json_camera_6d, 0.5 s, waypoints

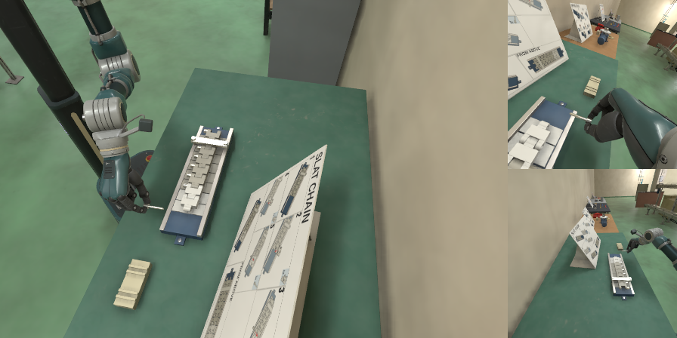R -263 85 719, 33 62 71, -21 78 -59, 0, tips 15 36 125, 16 58 126, 7 44 64, -10 42 57, -22 42 52. Base. Camera 1611, 2 -59 -81
{"arm": {"position": [-0.263, 0.085, 0.719], "rotation": [0.921, -0.040, -0.387, -0.213, 0.782, -0.586], "gripper": 0.000, "thumb": [0.015, 0.036, 0.125], "index": [0.016, 0.058, 0.126], "middle": [0.007, 0.044, 0.064], "ring": [-0.010, 0.042, 0.057], "little": [-0.022, 0.042, 0.052]}, "base": [0.000, 0.000, 0.000]}

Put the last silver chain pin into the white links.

{"arm": {"position": [-0.242, 0.055, 0.777], "rotation": [0.921, -0.040, -0.387, -0.210, 0.785, -0.582], "gripper": 0.000, "thumb": [0.016, 0.045, 0.122], "index": [0.017, 0.051, 0.123], "middle": [0.006, 0.044, 0.065], "ring": [-0.010, 0.042, 0.057], "little": [-0.021, 0.040, 0.053]}, "base": [0.000, 0.000, 0.001]}
